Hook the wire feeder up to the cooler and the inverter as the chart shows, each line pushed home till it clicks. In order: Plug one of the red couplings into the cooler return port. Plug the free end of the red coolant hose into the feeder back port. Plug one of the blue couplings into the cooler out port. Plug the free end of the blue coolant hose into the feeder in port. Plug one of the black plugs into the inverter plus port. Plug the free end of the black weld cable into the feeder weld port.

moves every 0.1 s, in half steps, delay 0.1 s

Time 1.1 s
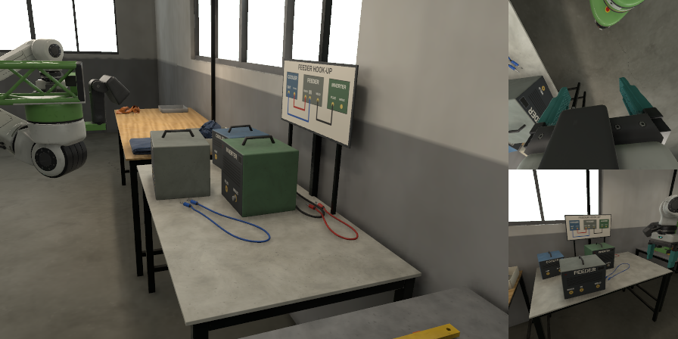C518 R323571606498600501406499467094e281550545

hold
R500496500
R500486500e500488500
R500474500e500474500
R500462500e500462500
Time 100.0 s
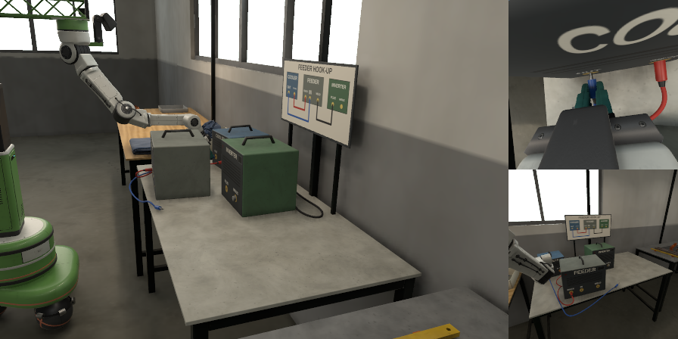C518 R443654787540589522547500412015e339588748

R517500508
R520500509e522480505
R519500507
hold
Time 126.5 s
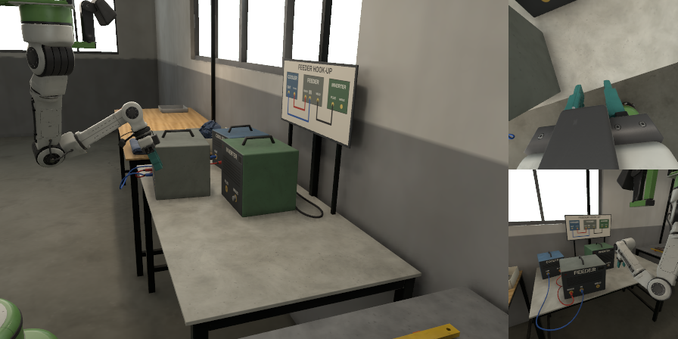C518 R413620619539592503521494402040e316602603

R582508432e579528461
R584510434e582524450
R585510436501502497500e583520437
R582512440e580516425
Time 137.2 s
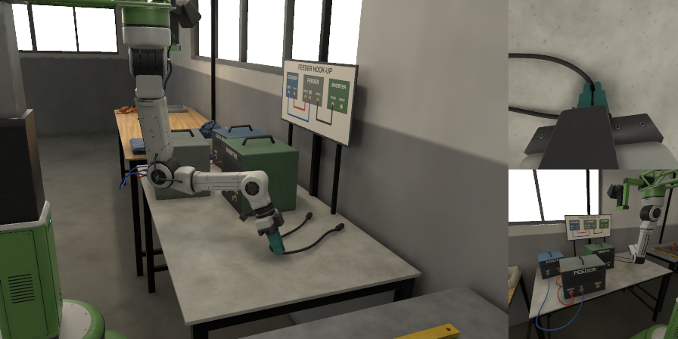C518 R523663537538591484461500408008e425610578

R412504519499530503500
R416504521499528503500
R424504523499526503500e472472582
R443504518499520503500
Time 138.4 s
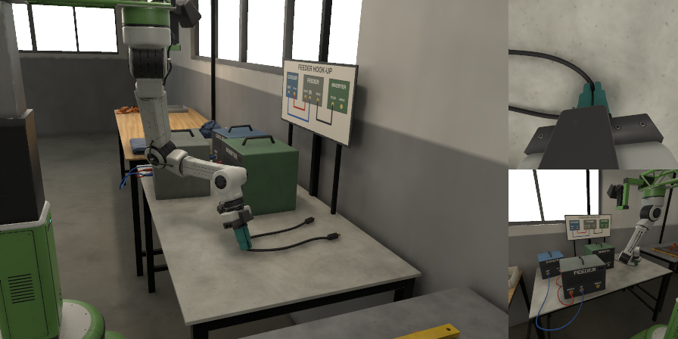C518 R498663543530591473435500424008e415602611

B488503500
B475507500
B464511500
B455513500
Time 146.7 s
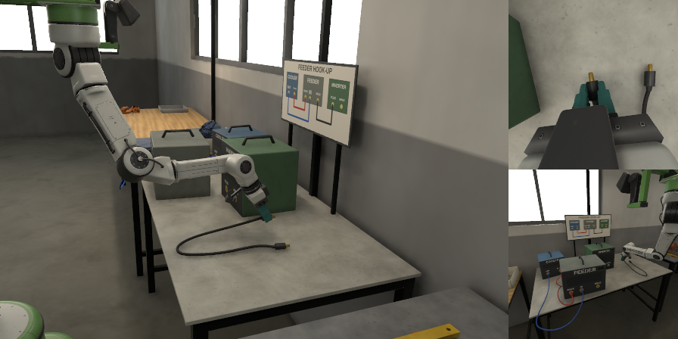C518 R516653582543589516535500406020e411594544

R460484516
R439480527503500501500
R424480537506500501500
R415482545507500503500e422542534
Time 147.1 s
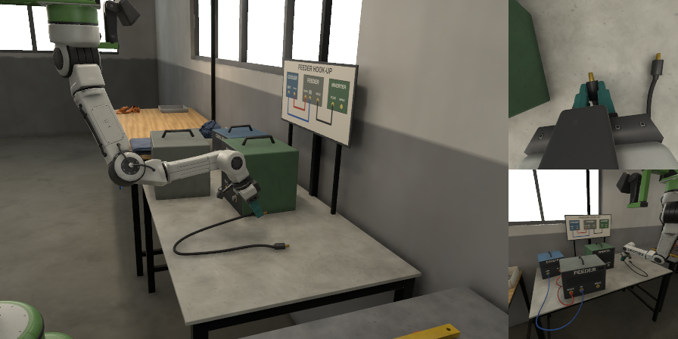C518 R506650586543589518535502406020e404598544

R412486552507500503500
R414490558507500503500
R417494563507500503500
R421498570507500503500
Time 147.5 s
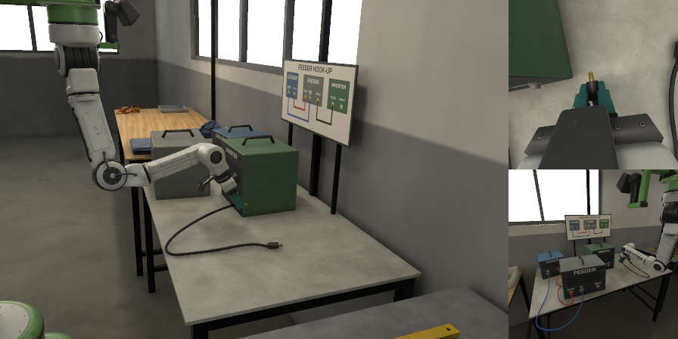C518 R488647598542588523535507407020e387606554

R426498577506500501500
R431500581506500501500e416504635
R434502586506498501500e425492623
R435506587506498501500e434486590
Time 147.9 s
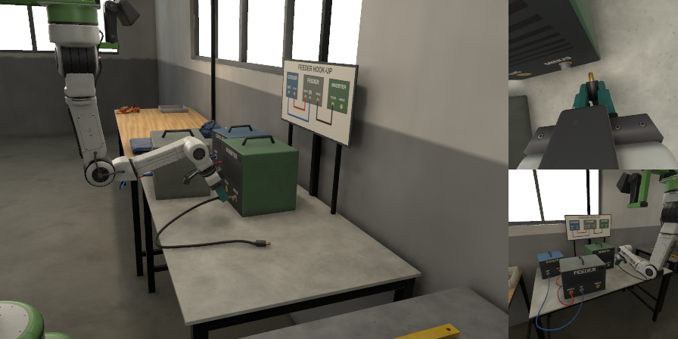C518 R473647614541587527535513407020e369610577

R441506589506500501500
R446510590507500503500
R454512594508498502500
R465516597508498502500e481490526
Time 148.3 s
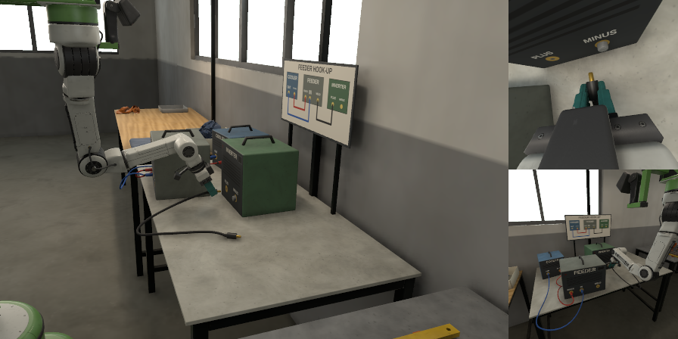C518 R461649634540586532536517408020e357606594

R477520593508498502500
R502522580508498502500
R521522562507500500500
R529516538504500500500
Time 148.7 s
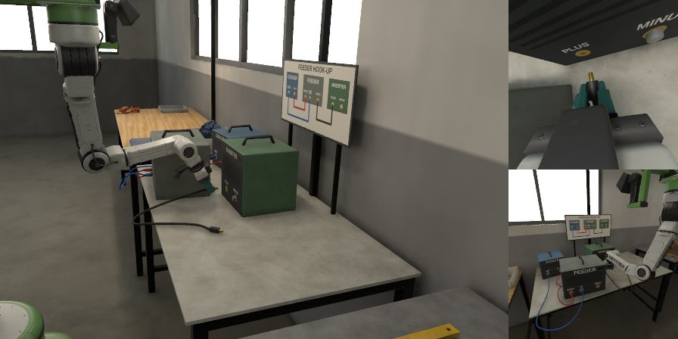C518 R458653652539585537537523410020e356604600

R526506519
R518500505
hold
hold
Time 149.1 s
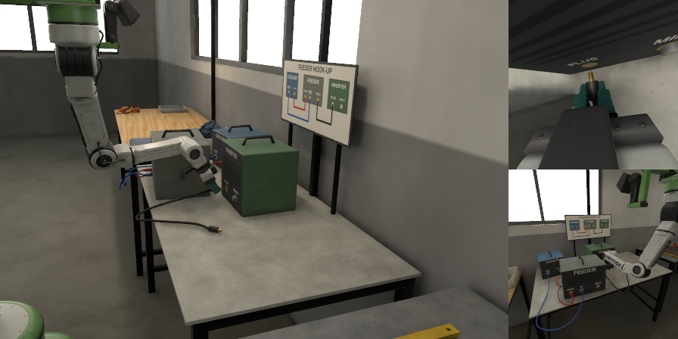C518 R463655656539584538537524410020e361603605

hold
hold
R503500501501500502500
R507500503
R509500503
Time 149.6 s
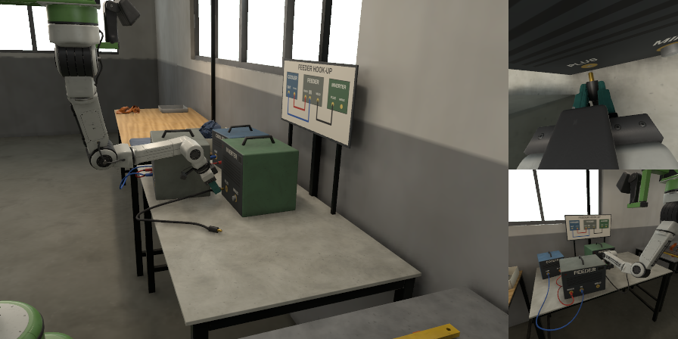C518 R463655656538584539537524410020e362603605

R509500503
R509500503
R510498505
R510498505
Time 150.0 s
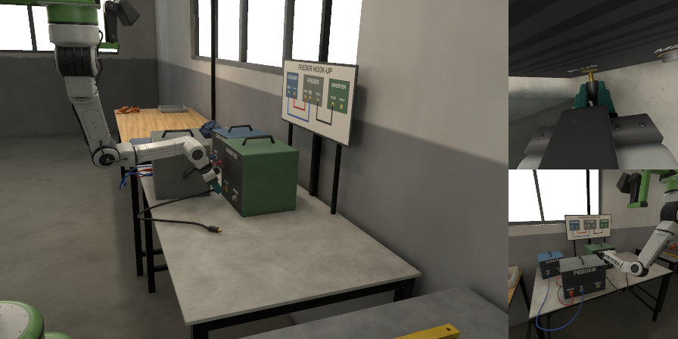C518 R466655657538584539537524410020e363602607

R510500505
R511500502
R512498504
R512498504500502500500
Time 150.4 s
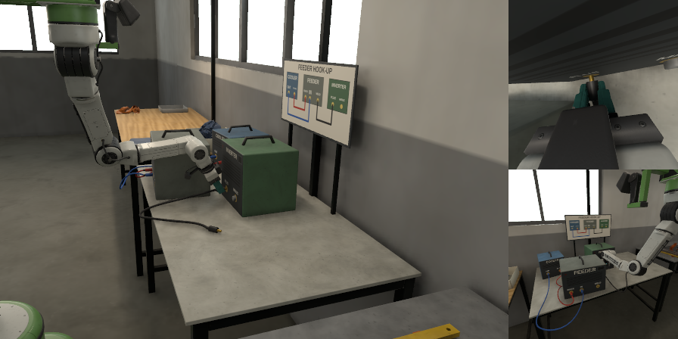C518 R468655658538584539537525410020e365601609

R512498504
R515498505
R515498505
hold
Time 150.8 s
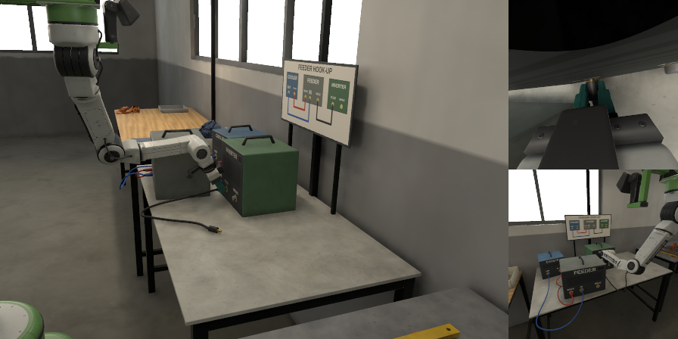C518 R469655659537585538536524410020e367599611

R509498503
hold
hold
R502498499
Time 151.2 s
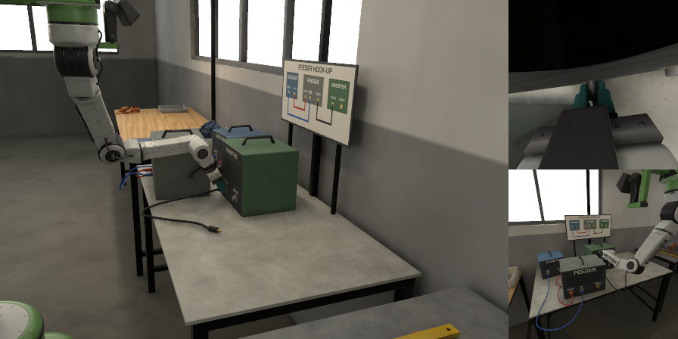C518 R470655659537585538536524410020e368599612

R496498498
R495498496
hold
hold
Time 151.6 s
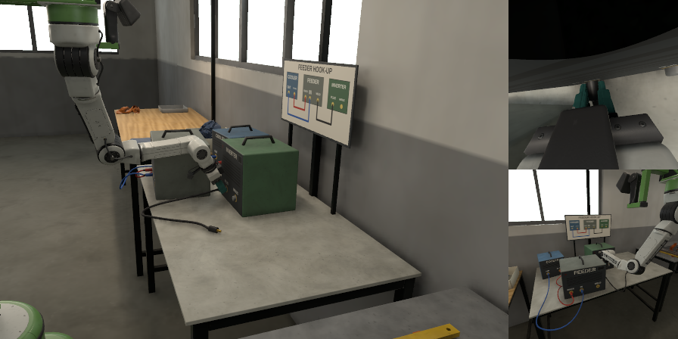C518 R470655659538584539536525410020e367600611

R500498500
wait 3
R499498498500500500517
hold
hold
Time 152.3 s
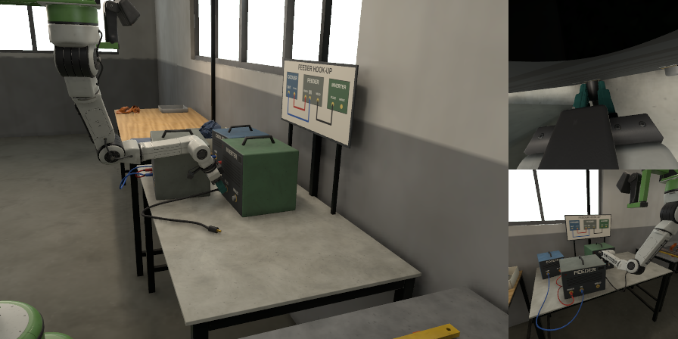C518 R470655659538584538536524410020e367599611

hold
hold
R500500500
R495494496
R486476485
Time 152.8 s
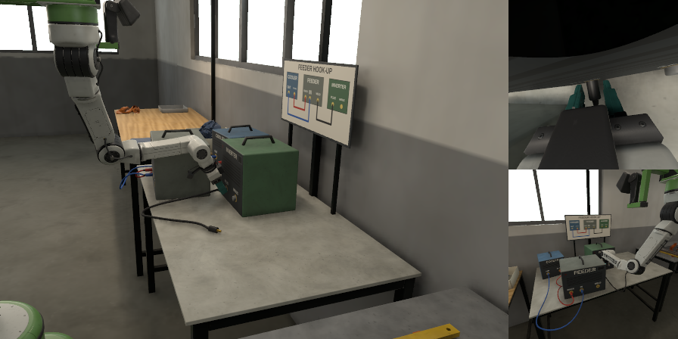C518 R469655659538584538536524410037e367600611

R476458470500502500500
R469448449498508501500
R467450426496516500500e458518453
R471462407493524500500e453512461
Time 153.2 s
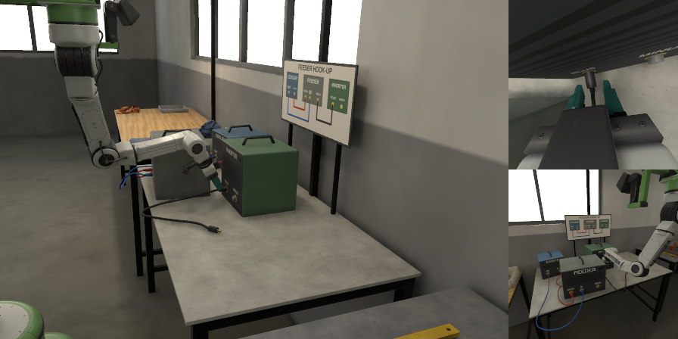C518 R465647653539584537534524409037e362603605

R478476395491530501500e452504481
R484492391489534502500e455496500
R490502392489536502500e463492512
R495510393488536503500e474490515
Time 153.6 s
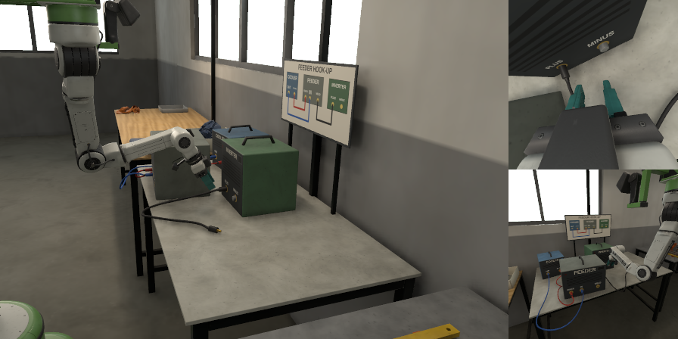C518 R460641631546586524514519403037e352604600

R499516396488538503500e485492514
R503520398488538503500e496494512
R505524401488536503500e505498508
R508528402489536505500e515500505
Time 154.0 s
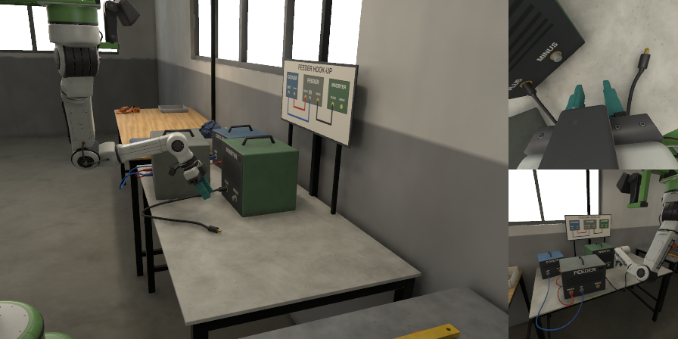C518 R459644609548588504487511401037e348602603

R510532408489536505500e522504500
R512532416491532504500e527506494
R512530430493526504500e528506492
R509522451495520503500e521506491
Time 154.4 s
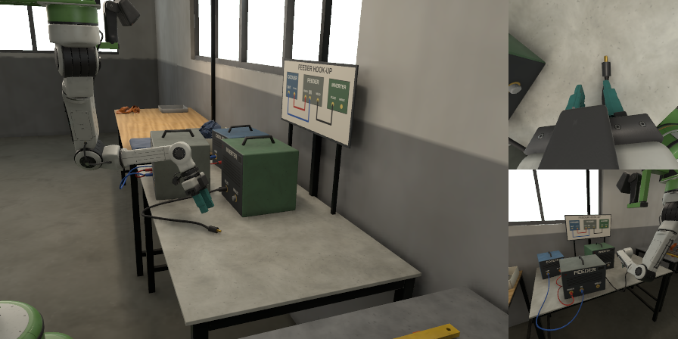C518 R461651590544589486463503407037e353603603

R506514472497512502500
R504506488
hold
R498500501
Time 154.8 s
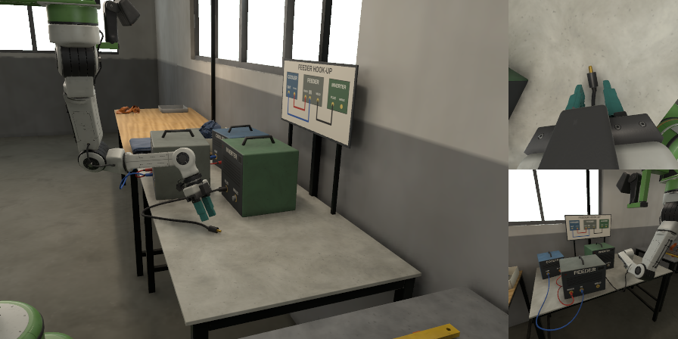C518 R463655582540589479454500411037e356604601

hold
R502506499
R509520496
R513534494
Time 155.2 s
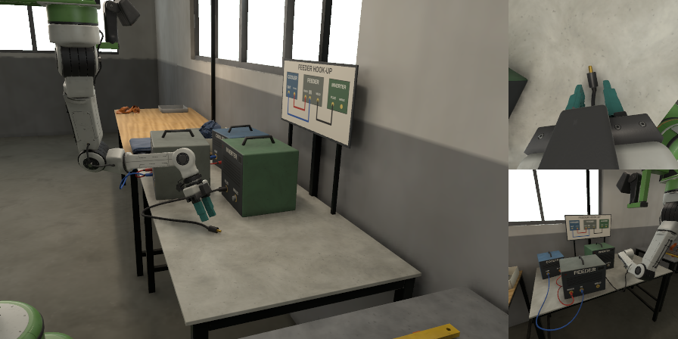C518 R463655582540589479454500411037e356604601

R513538494
R511536495499498498500
R511530495
R507522496500500500500
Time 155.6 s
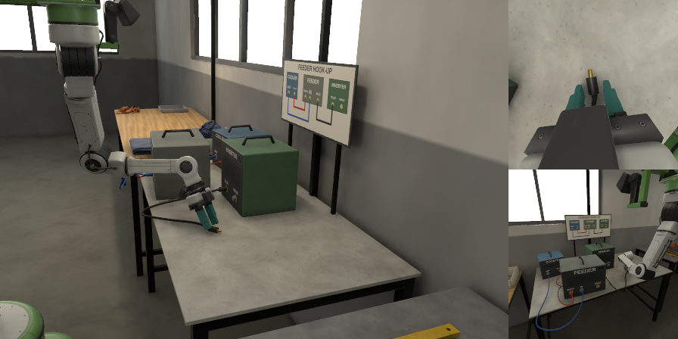C518 R466663581541589479454500411037e359605599

hold
R500502500
R500498500500500500463
hold
hold
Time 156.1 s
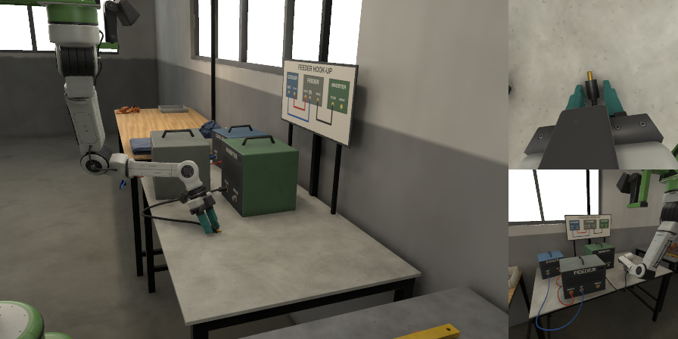C518 R467666581540589479454500411037e360605598

R500500500
Re500502493
hold
R500498500
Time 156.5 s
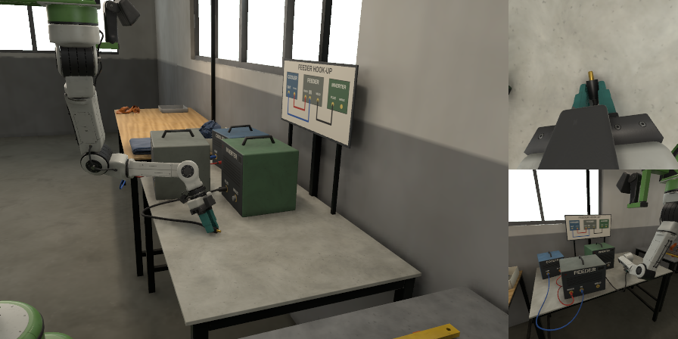C518 R467666581540589479454500411021e360605597

R500486500
R500468500500498500500
R500456500500492500500
R501450502500486500500
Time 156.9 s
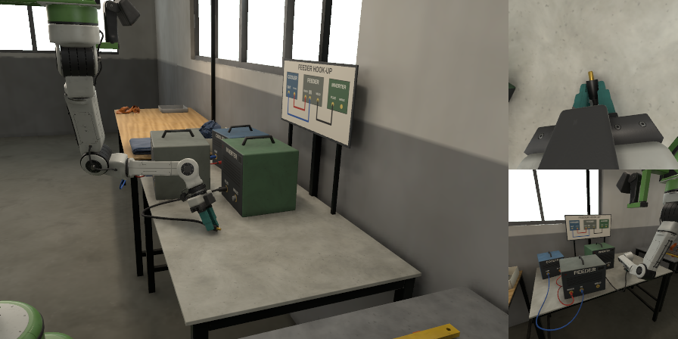C518 R467663581541589479455500411020e360605597

R501456502500486500500e496502493
R501470502500490500500e496502491
R500484500500494500500
hold
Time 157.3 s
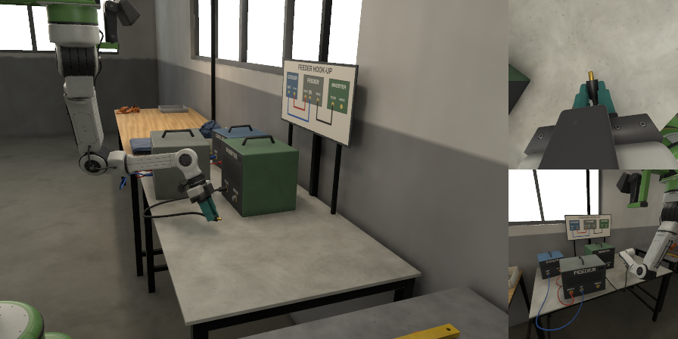C518 R467654581542589483463500407020e359605597

hold
hold
hold
R480498510500498500500
R458496520
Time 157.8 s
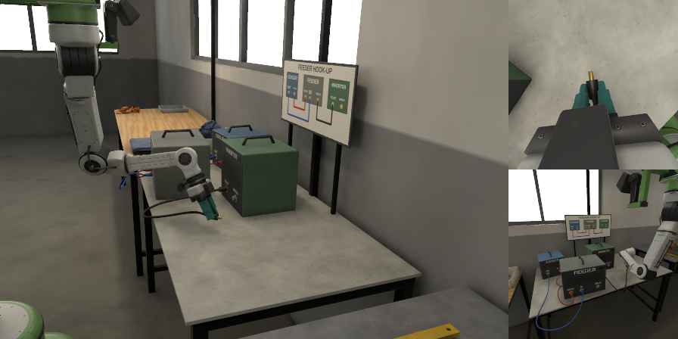C518 R467653581543589483464500407020e359605597

R435496532500496500500
R420496538498494501500e422468546
R413496542498492501500e415464538
R413496547500492500500e415460534
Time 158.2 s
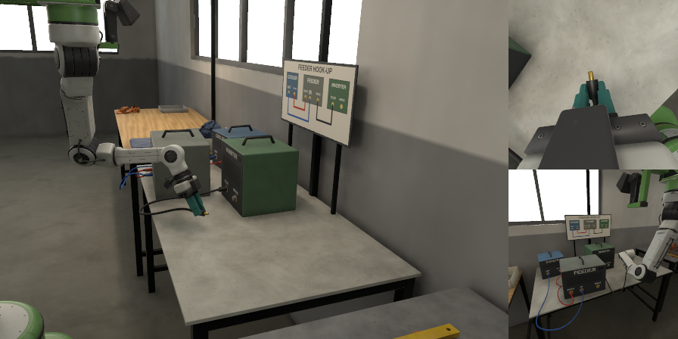C518 R452652589544589485468500405020e346600606

R414496548501492502500e415456527
R414496551499492503500e417454518
R415496553498490501500e419452512
R417498556500488500500e421450506
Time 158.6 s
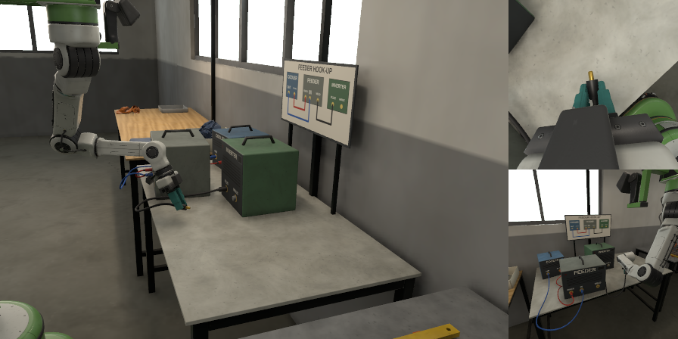C518 R433652599544589488474500403020e327591612

R418498558500488500500e425448501
R419498559500488500500e431448497
R419500559500488500500e436450494
R421500563500486500500e442450492
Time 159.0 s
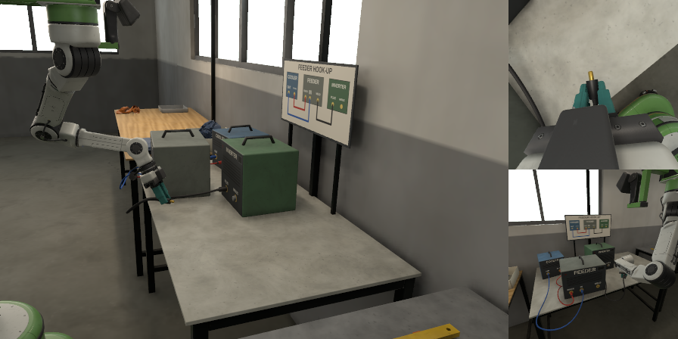C518 R416651612545589492483500401020e311580612

R423500564500486500500e449452490
R424500566501486502500e453454490
R426502569501484502500e460460490
R430502572500482500500e466462488
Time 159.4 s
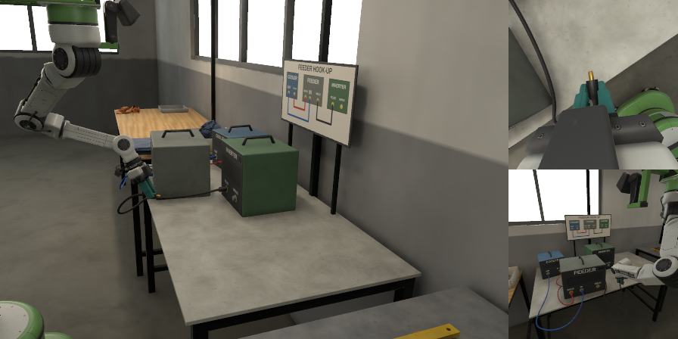C518 R400651626545589497494500400020e299569610

R431502573500482500500e472468490
R433502577500482500500e477474491
R438504578500480500500
R443506582501480502500
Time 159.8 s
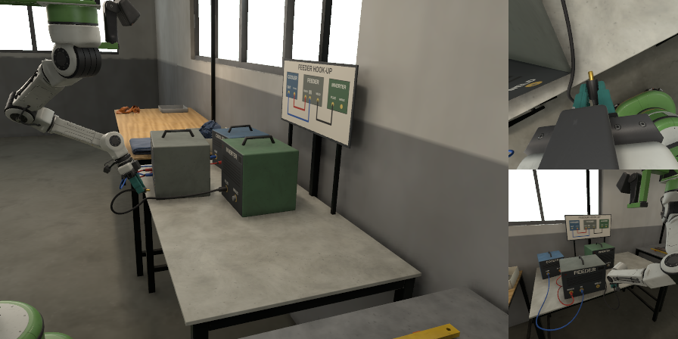C518 R385652642546589503508499400020e293562608

R451506586503478501500
R464508588502478499500
R488508574500480500500
R513510556500486500500
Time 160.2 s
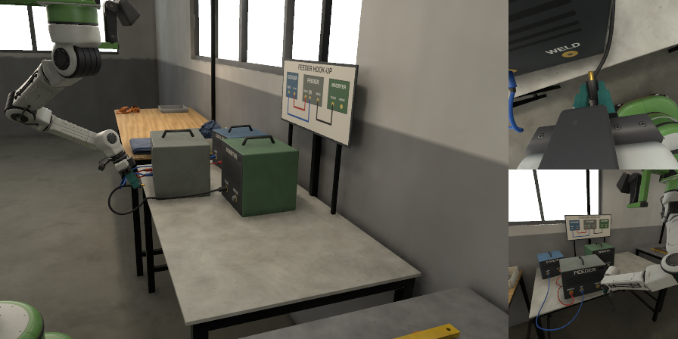C518 R376653661545589510524499403020e292562608

R524508534
R525504517503498501500
R518502505
hold
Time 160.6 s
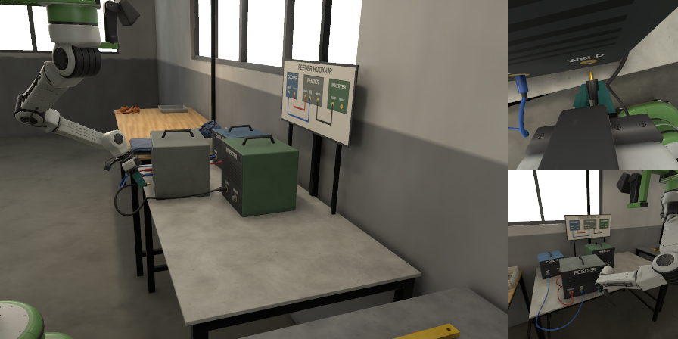C518 R381655667544589513528500404020e297565613

hold
hold
hold
R503500501
R507500503
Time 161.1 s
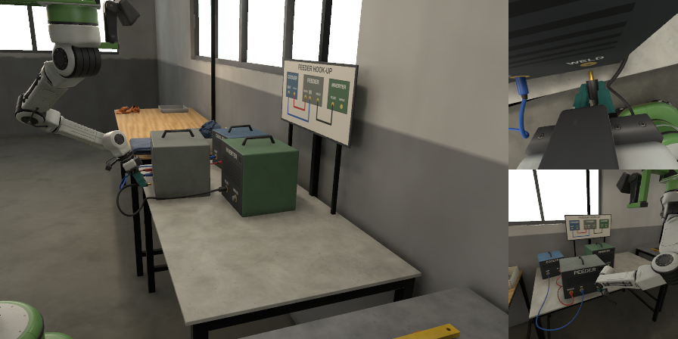C518 R381655667544589513528500404020e298565614

R509500503
R511498502
R511498502
R512500504
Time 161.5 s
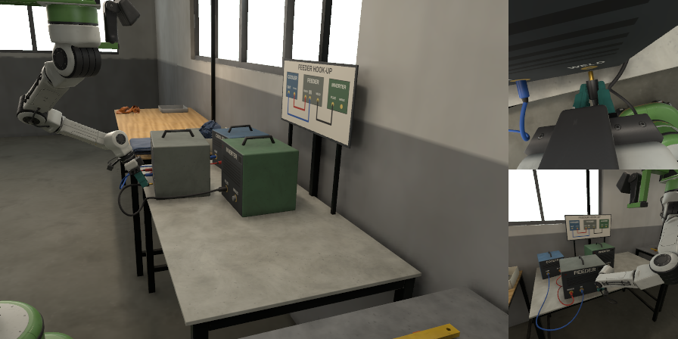C518 R383655668544589513528500404020e299565615

R512500504
R511500502
R511500502
R514500503500502500500
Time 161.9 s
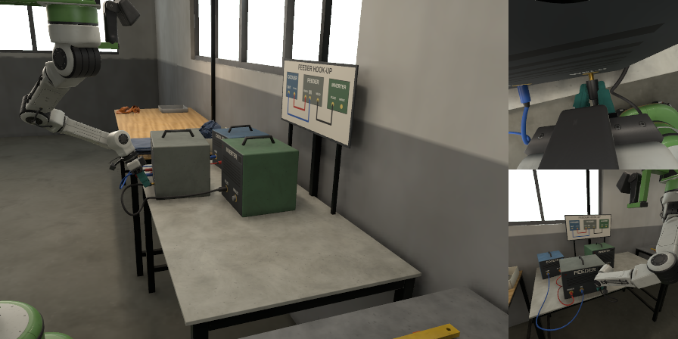C518 R385655668544589513529500404020e300565617

R515500505
R515500505
R517500504
R519500504
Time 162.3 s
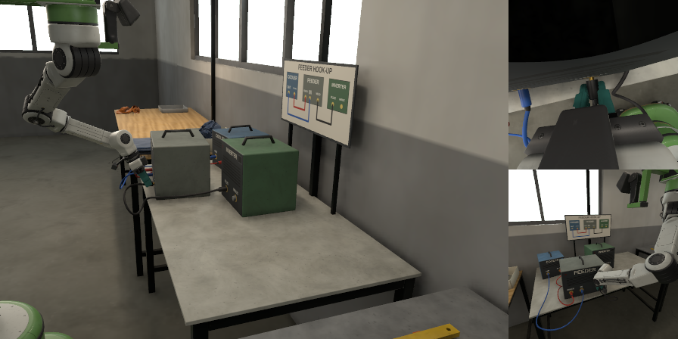C518 R387655669543589512528500404020e302566618

hold
R514500503
hold
hold
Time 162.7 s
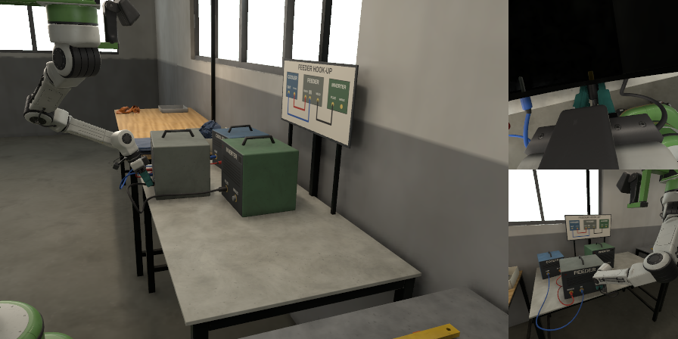C518 R388655669543590512528500404020e303566619

R504500500
R498500497
R496500498
hold
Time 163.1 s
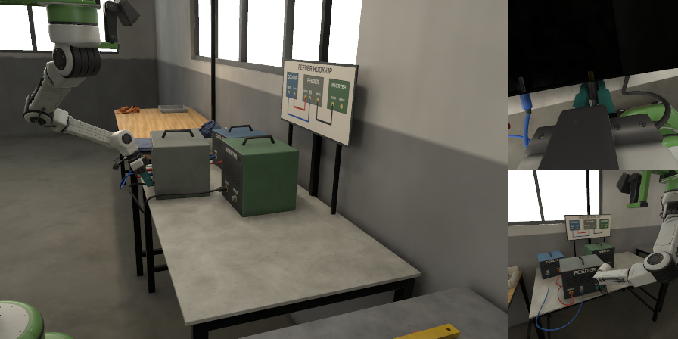C518 R388655669543589513528500404020e302566618

hold
R500500500500500500500
hold
hold
